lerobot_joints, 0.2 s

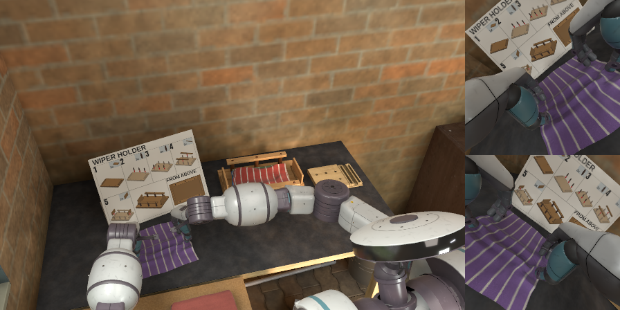R joints 118 -11 -86 71 46 -81 72, 763 390 38, 0 0 -100, 98 20 0, 32, tips 21 32 153, 30 84 154, 6 84 155. L joints 107 81 -74 97 79 -51 13, 751 571 39, 1 1 -100, -100 8 -1, 32, tips 21 -32 153, 30 -84 154, 6 -84 154. Torso joints 294. Base. Camera -265 565 1261, 73 -26 -63, -35 -94 -1
{"right_j1.pos": 117.8, "right_j2.pos": -11.0, "right_j3.pos": -85.5, "right_j4.pos": 71.2, "right_j5.pos": 46.0, "right_j6.pos": -80.7, "right_j7.pos": 72.2, "right_grip.pos": 27, "right_thumb_x.pos": 21.0, "right_thumb_y.pos": 32.0, "right_thumb_z.pos": 152.9, "right_index_x.pos": 29.6, "right_index_y.pos": 84.3, "right_index_z.pos": 154.2, "right_middle_x.pos": 5.8, "right_middle_y.pos": 84.4, "right_middle_z.pos": 154.6, "left_j1.pos": 107.3, "left_j2.pos": 81.4, "left_j3.pos": -74.3, "left_j4.pos": 96.7, "left_j5.pos": 78.7, "left_j6.pos": -51.3, "left_j7.pos": 13.3, "left_grip.pos": 27, "left_thumb_x.pos": 21.2, "left_thumb_y.pos": -32.0, "left_thumb_z.pos": 152.7, "left_index_x.pos": 29.5, "left_index_y.pos": -84.5, "left_index_z.pos": 154.3, "left_middle_x.pos": 5.8, "left_middle_y.pos": -84.4, "left_middle_z.pos": 154.3, "t1.pos": 294.4, "forward.pos": 0.0, "left.pos": 0.0, "turn_left.pos": 0.0}

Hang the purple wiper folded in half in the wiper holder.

{"right_j1.pos": 117.3, "right_j2.pos": -11.0, "right_j3.pos": -85.8, "right_j4.pos": 71.2, "right_j5.pos": 45.6, "right_j6.pos": -80.5, "right_j7.pos": 72.3, "right_grip.pos": 27, "right_thumb_x.pos": 21.2, "right_thumb_y.pos": 31.7, "right_thumb_z.pos": 153.0, "right_index_x.pos": 29.6, "right_index_y.pos": 84.4, "right_index_z.pos": 154.2, "right_middle_x.pos": 5.9, "right_middle_y.pos": 84.5, "right_middle_z.pos": 154.6, "left_j1.pos": 106.7, "left_j2.pos": 81.3, "left_j3.pos": -74.5, "left_j4.pos": 96.5, "left_j5.pos": 78.3, "left_j6.pos": -50.6, "left_j7.pos": 13.5, "left_grip.pos": 27, "left_thumb_x.pos": 21.3, "left_thumb_y.pos": -32.4, "left_thumb_z.pos": 152.7, "left_index_x.pos": 29.5, "left_index_y.pos": -84.6, "left_index_z.pos": 154.2, "left_middle_x.pos": 5.9, "left_middle_y.pos": -84.2, "left_middle_z.pos": 154.2, "t1.pos": 294.4, "forward.pos": 0.0, "left.pos": 0.0, "turn_left.pos": 0.0}
